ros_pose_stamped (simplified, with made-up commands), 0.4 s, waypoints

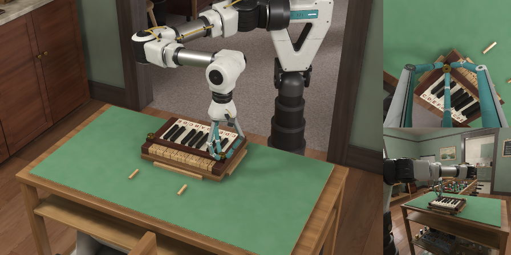R 495 -328 88, 0 0 -100, -28 -96 0, 22, tips 0 -18 199, 14 8 198, -15 9 198. Base. Camera 1845 -456 1072, -84 2 -54, 4 100 -3
pose: {position: {x: 0.4949, y: -0.3281, z: 0.0876}, orientation: {x: 0.990, y: -0.143, z: 0.000, w: 0.001}}
gripper: {position: 0.0218}
thumb: {thumb_x: 0.0000, thumb_y: -0.0179, thumb_z: 0.1986}
index: {index_x: 0.0141, index_y: 0.0085, index_z: 0.1985}
middle: {middle_x: -0.0149, middle_y: 0.0093, middle_z: 0.1984}
base: {forward: 0.0000, left: 0.0000, turn_left: 0.000}

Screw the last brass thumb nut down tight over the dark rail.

pose: {position: {x: 0.4946, y: -0.3273, z: 0.0877}, orientation: {x: 0.973, y: 0.231, z: -0.001, w: 0.001}}
gripper: {position: 0.0271}
thumb: {thumb_x: 0.0000, thumb_y: -0.0203, thumb_z: 0.1987}
index: {index_x: 0.0160, index_y: 0.0094, index_z: 0.1984}
middle: {middle_x: -0.0164, middle_y: 0.0103, middle_z: 0.1984}
base: {forward: -0.0001, left: -0.0005, turn_left: 0.001}
